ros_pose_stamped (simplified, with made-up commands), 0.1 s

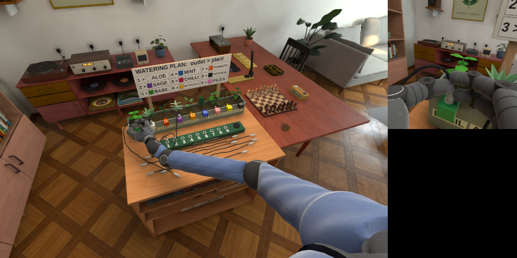R 943 227 160, 88 46 -14, 47 -88 7, 0, tips 0 -13 159, 15 4 160, -15 11 161. Base. Camera 134 -15 921, 68 -10 -73, -14 -99 0
pose: {position: {x: 0.9428, y: 0.2272, z: 0.1599}, orientation: {x: -0.725, y: -0.203, z: -0.643, w: 0.135}}
gripper: {position: 0.0000}
thumb: {thumb_x: 0.0000, thumb_y: -0.0130, thumb_z: 0.1589}
index: {index_x: 0.0152, index_y: 0.0044, index_z: 0.1605}
middle: {middle_x: -0.0152, middle_y: 0.0113, middle_z: 0.1609}
base: {forward: 0.0000, left: 0.0000, turn_left: 0.000}

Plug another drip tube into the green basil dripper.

pose: {position: {x: 0.9419, y: 0.2257, z: 0.1574}, orientation: {x: -0.727, y: -0.204, z: -0.642, w: 0.134}}
gripper: {position: 0.0005}
thumb: {thumb_x: 0.0000, thumb_y: -0.0130, thumb_z: 0.1569}
index: {index_x: 0.0152, index_y: 0.0084, index_z: 0.1585}
middle: {middle_x: -0.0152, middle_y: 0.0113, middle_z: 0.1589}
